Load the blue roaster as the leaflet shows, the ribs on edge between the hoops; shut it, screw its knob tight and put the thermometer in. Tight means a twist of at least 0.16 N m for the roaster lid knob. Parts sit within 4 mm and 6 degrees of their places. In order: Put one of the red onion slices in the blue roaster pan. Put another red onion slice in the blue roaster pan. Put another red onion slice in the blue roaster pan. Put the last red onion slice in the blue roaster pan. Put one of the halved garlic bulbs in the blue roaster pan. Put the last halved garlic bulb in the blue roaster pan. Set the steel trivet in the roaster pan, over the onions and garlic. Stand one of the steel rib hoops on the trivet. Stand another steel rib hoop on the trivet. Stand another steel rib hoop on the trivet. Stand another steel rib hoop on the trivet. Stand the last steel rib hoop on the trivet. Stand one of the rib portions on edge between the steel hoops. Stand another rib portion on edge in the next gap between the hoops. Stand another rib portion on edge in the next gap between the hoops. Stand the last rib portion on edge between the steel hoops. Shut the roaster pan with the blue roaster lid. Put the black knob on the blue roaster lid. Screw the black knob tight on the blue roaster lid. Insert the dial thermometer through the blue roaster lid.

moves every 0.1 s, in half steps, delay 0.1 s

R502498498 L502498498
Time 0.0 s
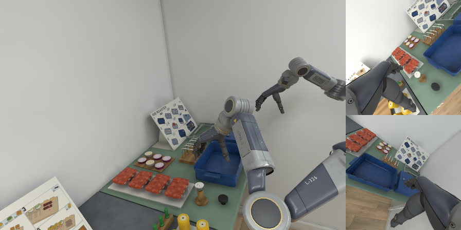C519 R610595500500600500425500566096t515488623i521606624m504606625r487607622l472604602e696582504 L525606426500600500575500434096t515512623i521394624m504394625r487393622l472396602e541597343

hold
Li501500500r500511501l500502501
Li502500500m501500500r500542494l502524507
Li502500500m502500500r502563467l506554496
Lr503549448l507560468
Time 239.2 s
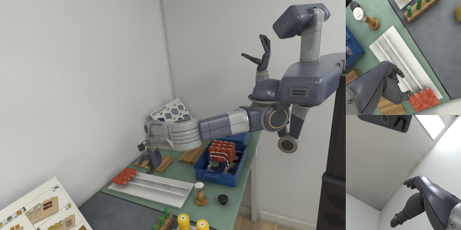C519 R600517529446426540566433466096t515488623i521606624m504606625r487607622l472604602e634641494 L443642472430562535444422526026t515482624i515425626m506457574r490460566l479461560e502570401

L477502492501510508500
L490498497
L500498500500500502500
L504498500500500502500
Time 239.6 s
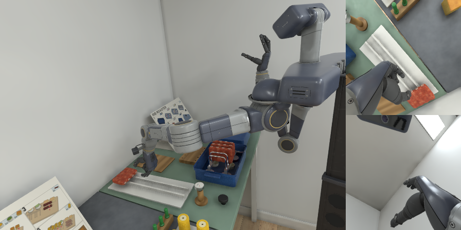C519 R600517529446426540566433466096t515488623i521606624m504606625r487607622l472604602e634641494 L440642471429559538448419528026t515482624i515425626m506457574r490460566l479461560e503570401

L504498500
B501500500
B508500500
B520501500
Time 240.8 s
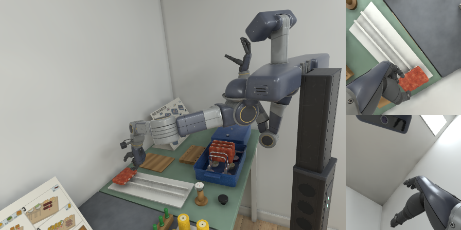C519 R584517546446426540566433466096t515488623i521606624m504606625r487607622l472604602e618641510 L424642488429559538448419528026t515482624i515425626m506457574r490460566l479461560e487570416

hold
hold
hold
hold
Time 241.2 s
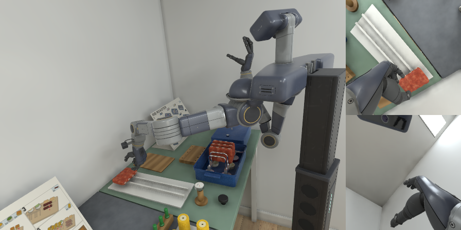C519 R583518546445426540566433467096t515488623i521606624m504606625r487607622l472604602e618641510 L424643488429559538448419528026t515482624i515425626m506457574r490460566l479461560e487570417

hold
hold
hold
L502516504
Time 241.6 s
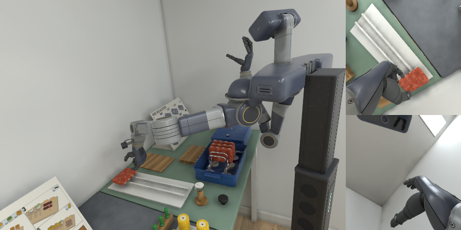C519 R584517545446426540566433466096t515488623i521606624m504606625r487607622l472604602e618641510 L424642487429559538448419528026t515482624i515425626m506457574r490460566l479461560e487570417

L501534506
L501540506
L502538502
L504532500
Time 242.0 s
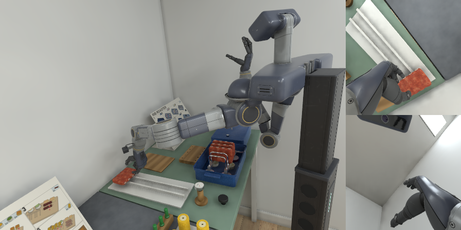C519 R583517546446426540566433467096t515488623i521606624m504606625r487607622l472604602e618641510 L423651489429559538448419528026t515482624i515425626m506457574r490460566l479461560e487575419

L506524501
L504512500
hold
hold
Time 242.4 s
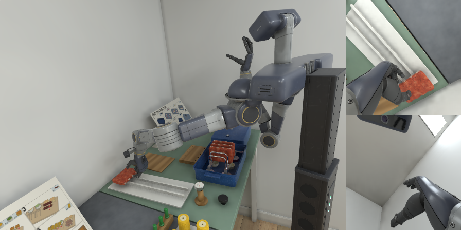C519 R584517546446426540566433466096t515488623i521606624m504606625r487607622l472604602e618641510 L424655489429559538448419528026t515482624i515425626m506457574r490460566l479461560e487578420

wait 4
L504496500
hold
hold
hold
L498512502
L494528503e498514518
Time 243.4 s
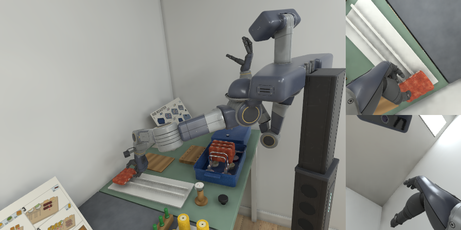C519 R584517546446426540566433466096t515488623i521606624m504606625r487607622l472604602e618641510 L424655489429559538448419528026t515482624i515425626m506457574r490460566l479461560e487578420

L493536505500500502500e498518522
L491534507e500520520
L487524509
L485516509
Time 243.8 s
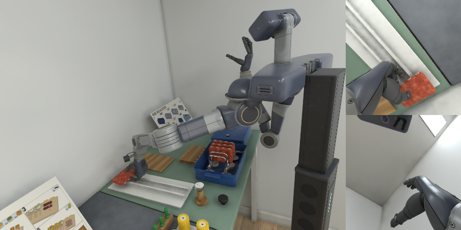C519 R584517546446426540566433467096t515488623i521606624m504606625r487607622l472604602e618641510 L421662490428558538449419528026t515482624i515425626m506457574r490460566l479461560e486582425

L485506509
L487500509
L493498505
hold
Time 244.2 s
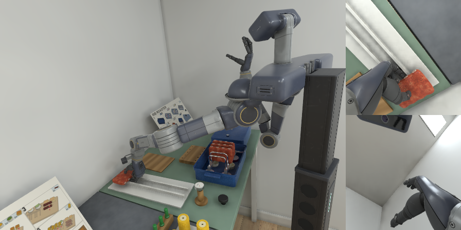C519 R584517546446426540566433466096t515488623i521606624m504606625r487607622l472604602e618641510 L417664492428559538449419528026t515482624i515425626m506457574r490460566l479461560e486584429

L502498500
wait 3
L502498500
L500500500i500499499
hold
L502498500
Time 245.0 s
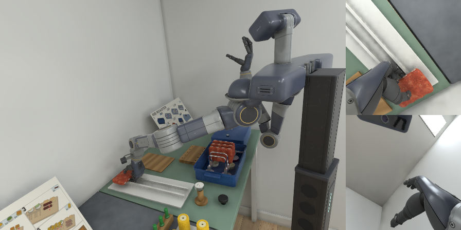C519 R584517546446426540566433466096t515488623i521606624m504606625r487607622l472604602e618641510 L417664492428559538449419528026t515482624i515426625m506457574r490460566l479461560e486584429

Li499498500
Li499497501
L504496500t500495500i500503501
L504494500
L504492500i500505500
L502488498t500496500i500502500
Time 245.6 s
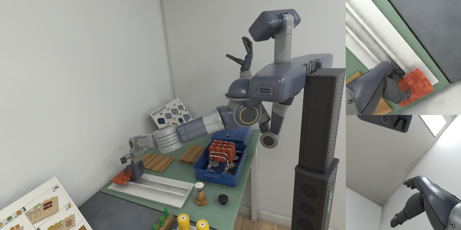C519 R584517546446426540566433466096t515488623i521606624m504606625r487607622l472604602e618641510 L417664492428559538449419528021t515478624i515427626m506457574r490460566l479461560e486584429

L502484498i500501500
L504482500t500497500
L504482502t500496500
L502482500
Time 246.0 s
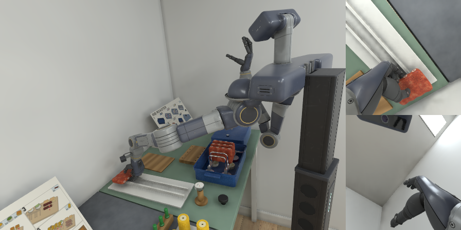C519 R584517546446426540566433466096t515488623i521606624m504606625r487607622l472604602e618641510 L417661492428558538449419528018t515474624i515427626m506457574r490460566l479461560e486582428

L502484500t500496500
L500484500t500497500
L500482500t500497500
L500482500t500497500
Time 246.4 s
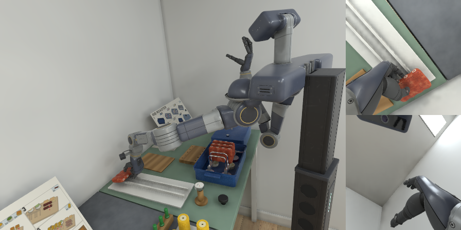C519 R584517546446426540566433466096t515488623i521606624m504606625r487607622l472604602e618641510 L416658493428558538449419528013t515470624i515426626m506457574r490460566l479461560e486581428

L500484502t500497500
L500486502t500497500
L500488502t500497500
Lt500497500
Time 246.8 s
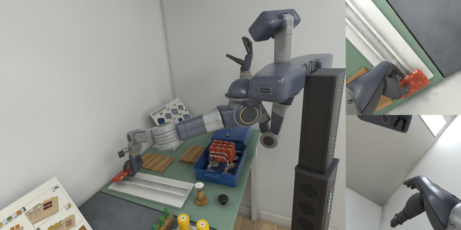C519 R584517546446426540566433466096t515488623i521606624m504606625r487607622l472604602e618641510 L416655493428559538449419528010t515466624i515426626m506457574r490460566l479461560e485580428

L502494500t500497500
Lt500497500
Lt500497500
Lt500494498i501510498m500500499r500500499l500500499
